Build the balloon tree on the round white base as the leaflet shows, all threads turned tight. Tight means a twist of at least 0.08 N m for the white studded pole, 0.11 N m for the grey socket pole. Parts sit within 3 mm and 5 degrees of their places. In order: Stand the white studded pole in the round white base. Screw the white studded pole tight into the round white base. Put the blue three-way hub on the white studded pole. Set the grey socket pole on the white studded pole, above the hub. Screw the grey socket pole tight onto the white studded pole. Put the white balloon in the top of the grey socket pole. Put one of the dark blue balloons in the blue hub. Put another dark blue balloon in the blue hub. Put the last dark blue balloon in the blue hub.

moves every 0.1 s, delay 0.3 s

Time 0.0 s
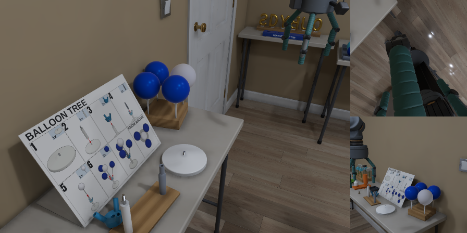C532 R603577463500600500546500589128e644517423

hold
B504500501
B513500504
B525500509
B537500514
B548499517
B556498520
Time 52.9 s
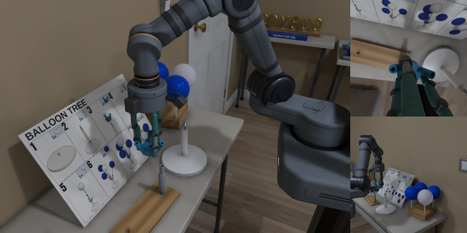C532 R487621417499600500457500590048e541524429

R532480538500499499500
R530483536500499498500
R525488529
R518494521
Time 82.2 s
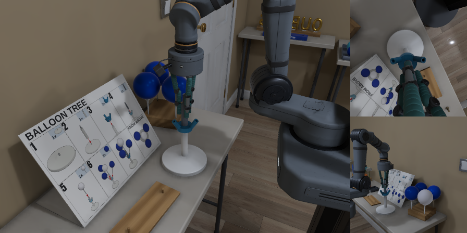C532 R510613442500600500589500454021e564517435

R500500500500552500500
R500500500500553500500
R500500500500553500500e498500494
R500500500500540500500
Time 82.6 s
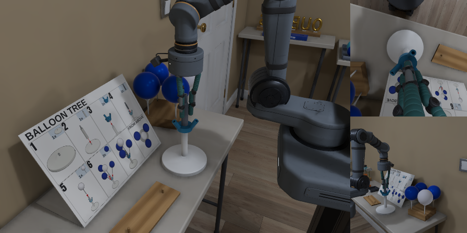C532 R510613442500600500531500405021e563517431

R500500501500519500500
R500500500500505500500
hold
hold
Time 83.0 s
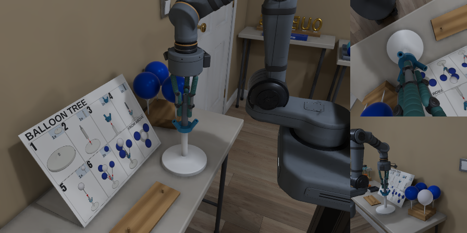C532 R510613442500600500475500403021e563517429

R500500500500500500510
hold
hold
hold
hold
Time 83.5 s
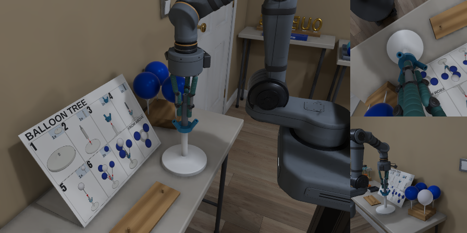C532 R510613442500600500474500403023e563517429

hold
R500500500500488500500
R500500500500467500500
R500500500500453500500
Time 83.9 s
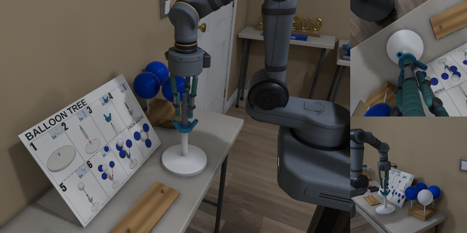C532 R510613442500600500474500403031e563517429

R500500501500449500500
R500500500500448500500
R500500500500448500500
R500500500499448500500
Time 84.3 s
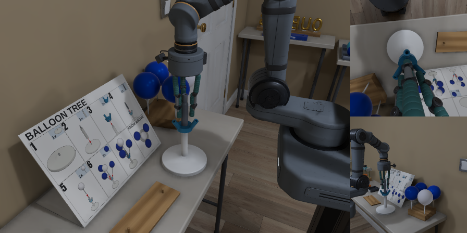C532 R510613442500600501534501406031e563517431

R500500500499447500500
R500500500500448500500
R500500500500447500500
R500500500500448500500
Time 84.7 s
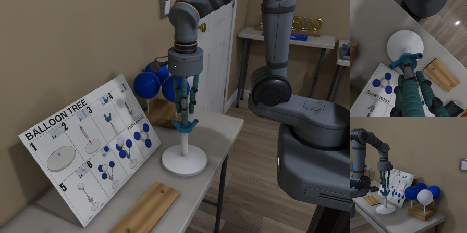C532 R510613442500600500591500458031e564517435

R500500500500448500500
R500500500499448500500
R501500500499448500500
R500500500500448500500
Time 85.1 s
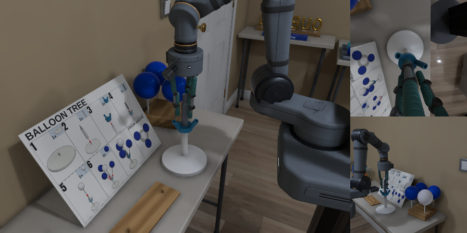C532 R510613442500600501594500535031e564517437

R500500500500448500500
R500500500500448500500
R500500500500447500500
R500500500500447500500
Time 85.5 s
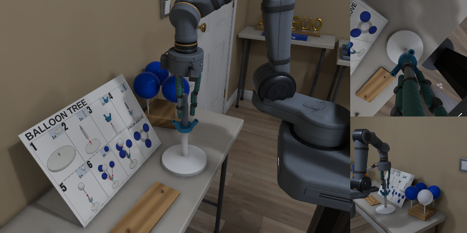C532 R510613442500600500542500591031e564517440

R500500500500448500500
R500500500500448500500
R500500500500448500500
R500500500500448500500
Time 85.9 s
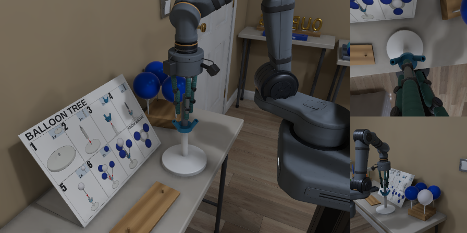C532 R510613442500600501464499593031e565518442

R500500500500448500500
R500500500500448499500
R500500500500448499500
R500500500500448500500
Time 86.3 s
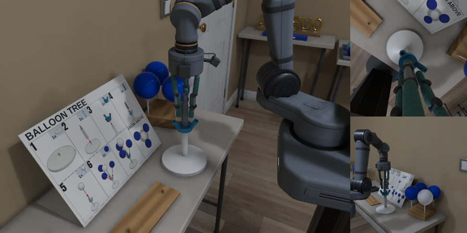C532 R510613442500600500409499541031e565518443

R500500500500448500500
R500500500500447500500
R500500500500448500500
R500500500500460500483
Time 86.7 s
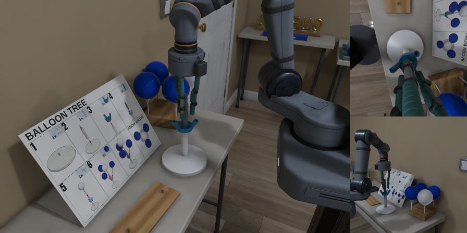C532 R510613442500600500406500465031e565518444

R500500500500481500500
hold
hold
R501500500500500500500
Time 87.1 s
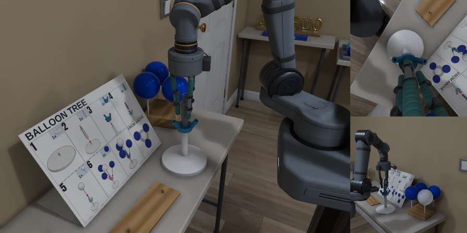C532 R510613442500600500440500420027e565519444

hold
R501500500500512500492
R501500500500533500500
R500500500500547500500
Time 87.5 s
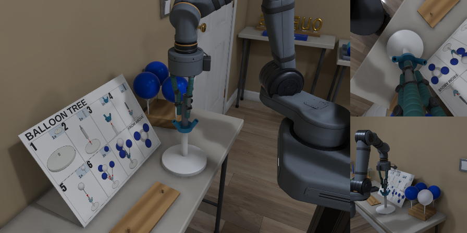C532 R510613442500600500440500420021e565519444

R500500500500552500500
R501500500500552500500e500501501
R500500500500552500500
R501500500499552500500
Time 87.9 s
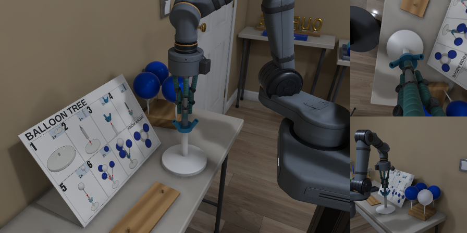C532 R510613442500600500405500468021e565518444

R500500500500553500500
R500500500500552500500
R500500500500552500500
R500500500500553500500
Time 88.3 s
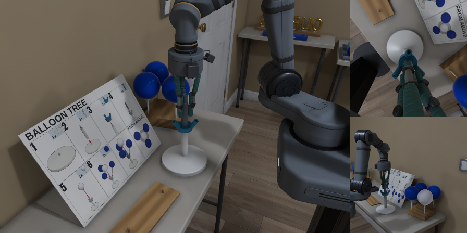C532 R510613442500600501410500545021e565518443

R501500500500552500500
R501500500500552500500
R500500500500552500500
R500500500500553500500
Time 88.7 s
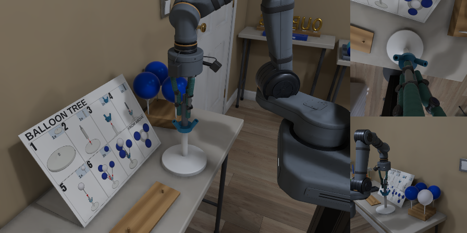C532 R510613442500600500468500595021e565518442

R500500500500552500500
R500500500500552500500
R500500500500552500500
R501500500500552500500e501499498
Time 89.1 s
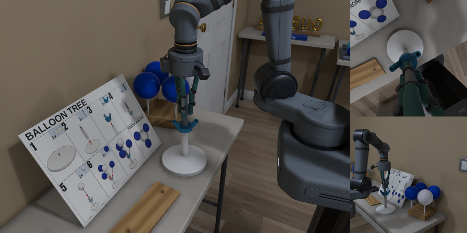C532 R510613442500600500544500590021e564518440

R501500500500552500500
R500500500500552500500
R500500500500552500500
R500500500500552500500
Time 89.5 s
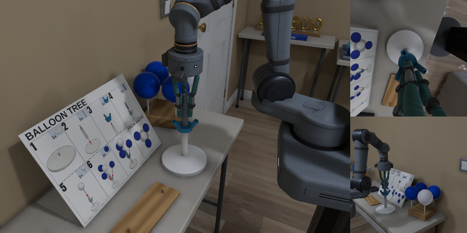C532 R510613442500600500595500532021e564517439

R500500500500552500500
R500500500500552500500
R500500500500553500500
R500500500500552500500
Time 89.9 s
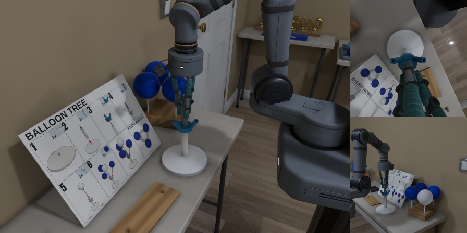C532 R510613442500600500590500456021e564517435

R500500500500552500500e499500494
R500500500500552500500
R500500500500552500500
R500500500500540500500
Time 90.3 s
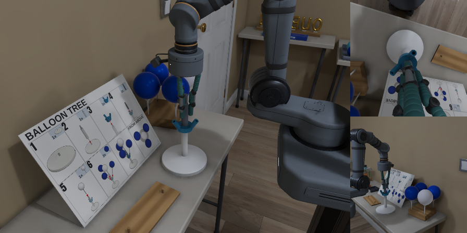C532 R510614442500600500532500405021e563517432

R500500500500519500500
R500500500500505500500
hold
R500500500
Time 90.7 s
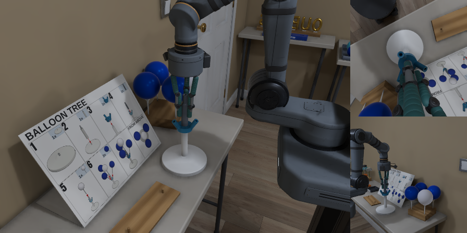C532 R510614442500600500477500403021e563517429

R500500500500500500510
hold
hold
hold
hold
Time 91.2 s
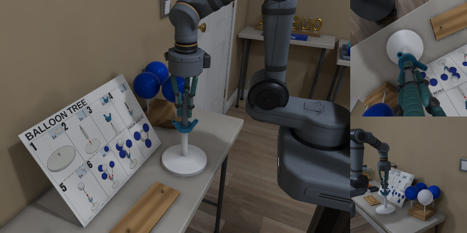C532 R510614442500600500476500403023e563517429

hold
R500500500500489500500
R500500500500469500500
R500500500500454500500
R501500501500449500500
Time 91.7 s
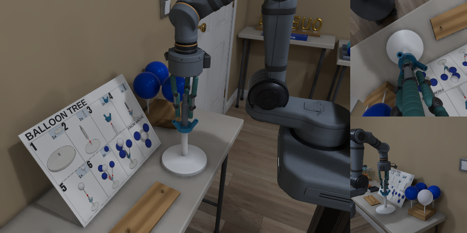C532 R510614442500600500478500402031e563517429

R501500500500449500500
R500500500500450500500
R500500500500450500500e501501512
R500500500500450500500
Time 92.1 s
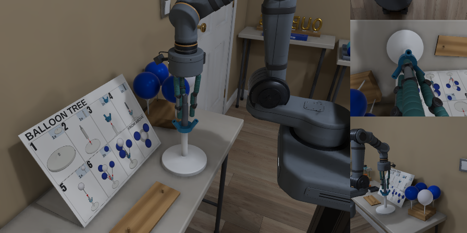C532 R510614442500600500543500410031e564517432

R500500500499449500500
R500500500499450500500
R500500500500450500500
R500500500500450500500
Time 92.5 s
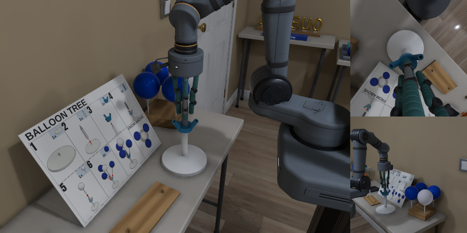C532 R510614442500600501593500464031e564517436

R500500500500450500500
R500500500500450500500
R500500500500461500483
R500500500499481500500
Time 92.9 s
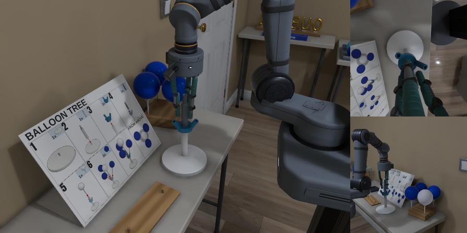C532 R510614442500600500593500538031e564517439

hold
R500500500500500500500
hold
hold
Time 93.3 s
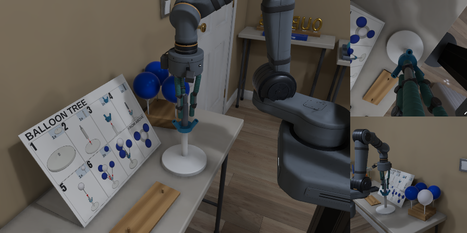C532 R510614442500600500567500575022e564517440

R500500500500512500492
R500500500500532500500
R500500500500545500500
R500500500500549500500
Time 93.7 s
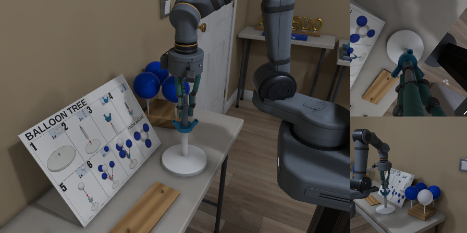C532 R510614442500600500568500573021e564517440

R500500500500551500500
R500500500500551500500e499500496
R500500500500550500500
R501500501500550500500
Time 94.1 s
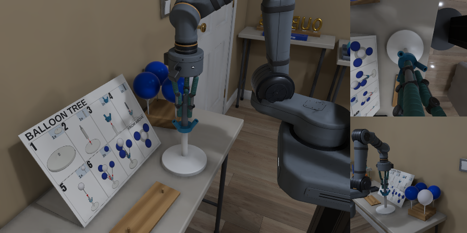C532 R510614442500600500599500515021e564517437

R500500500500550499500
R500500500500550499500
R501500500500550500500
R501500500500550500500
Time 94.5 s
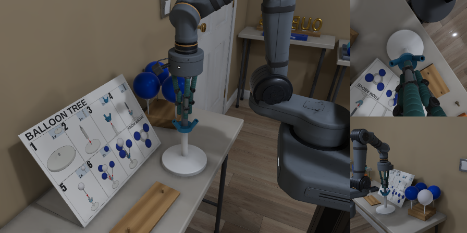C532 R510614442500600500582500443021e564517434

R500500500501552500500
R500500500500552499500e498500493
R500500500500539499500
R500500500500519500500
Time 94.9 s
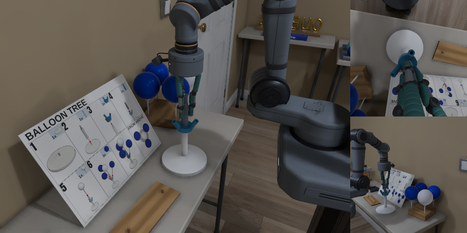C532 R510614442500600500522500402021e563517430

hold
hold
R501500500500501500523
hold
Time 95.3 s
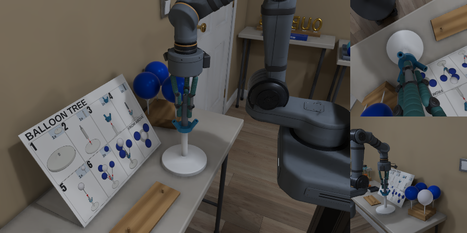C532 R510614442500600500477500403021e563517429

hold
hold
hold
hold
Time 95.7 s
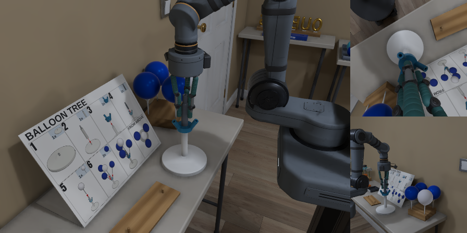C532 R510614442500600500476500403031e563517429

R499498500500499500500
R499493500500494500500
R500485500500487500500
R500471500500476500500
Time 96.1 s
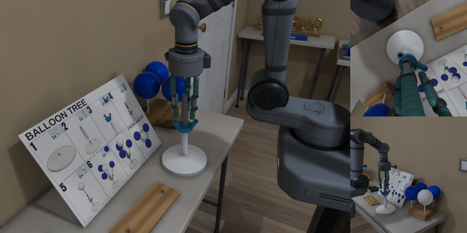C532 R510614442500600500476500403044e563517429

R501461501500466500500
R501459502500463500500
R500463503500464500540
R500476507500468500540
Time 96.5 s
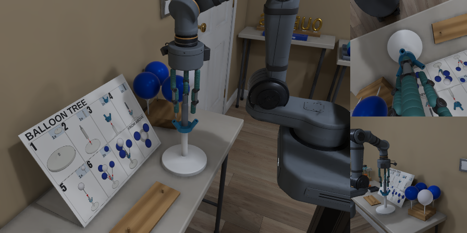C532 R510604442500600500503500400044e567517430

R501488512500471500540
R502497521501468501540
R503501530502462503540
R504503534502458503540
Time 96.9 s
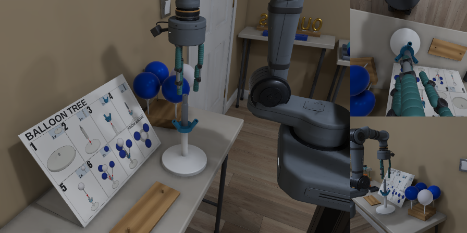C532 R510591445499600500551501414055e569517434

R504503535503456503540
R503503535504455503540e509500521
R503503535504455503532
R504503536505455503500
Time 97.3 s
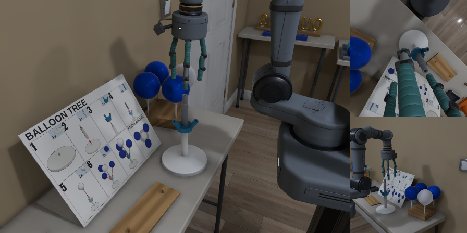C532 R512591457495600501590505457090e572517440

R504503536506455503500
R503502535506456503500
R503503535507456502500
R504503536508455502500
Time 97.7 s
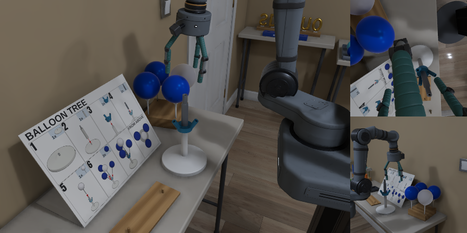C532 R514593473489599503597510523126e576517449

R504503535508455502500
R503503535509456502500
R503503536510456502500
R503503535510456502500
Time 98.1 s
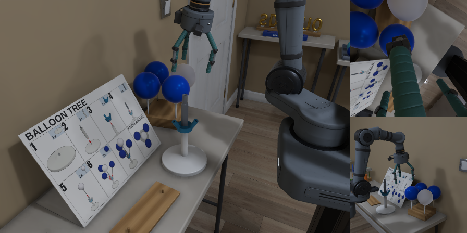C532 R515594488484599504561507579127e577518456

R504503535510456502500
R504503536511456502500
R503503535512457501500
R503503533512461501500
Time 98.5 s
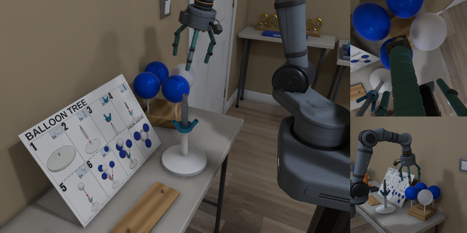C532 R517595503479598505499495600127e579520464

R502504528511466501500
R501504520508475501500
R500504512505485501500
R499506508504491500500
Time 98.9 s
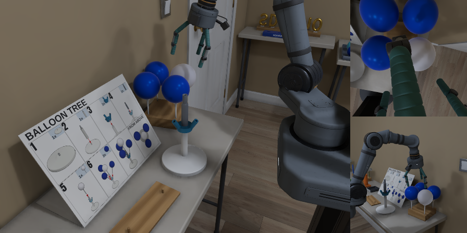C532 R518597518474596506442479579127e579523472

R498508506503494500500
R497510504
R497511501
R498508500500500500500
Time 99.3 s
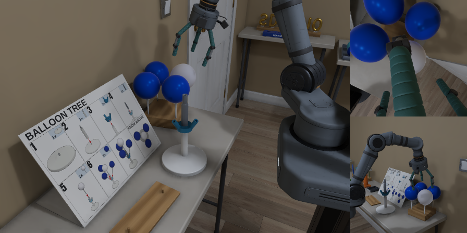C532 R518599523472596507426474562127e579525475

R499503500
hold
hold
R498504500
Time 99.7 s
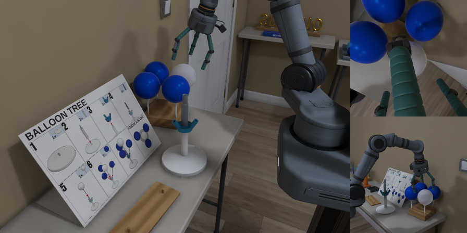C532 R517603524472596507425473560127e578525476

R497509501
R495517502
R493523503
R492525503
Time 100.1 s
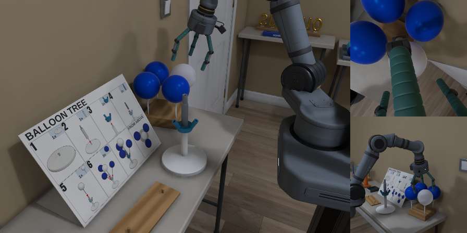C532 R517605524472596507425473560127e577526476

R492524502
R493523501
R494521501
R496516502
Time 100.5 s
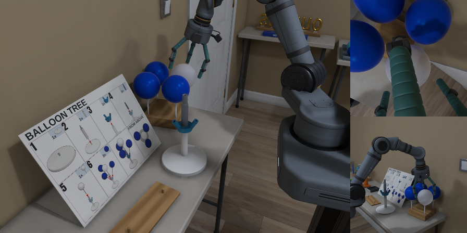C532 R514615525472596507425474560127e573529479

R497512501
hold
hold
hold
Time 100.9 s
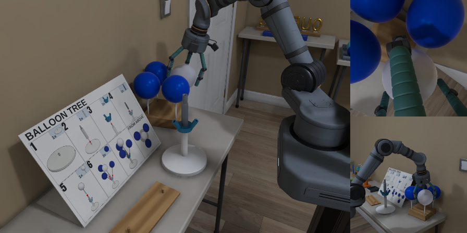C532 R511622526472596507425474560127e571531481

R500500500500500500478
hold
hold
hold
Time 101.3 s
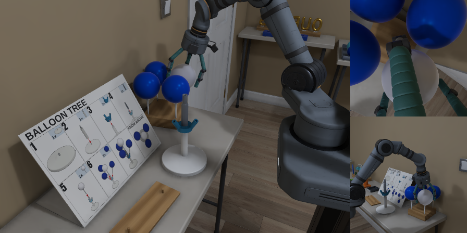C532 R511623526472596507425473560127e571531481

hold
hold
hold
hold
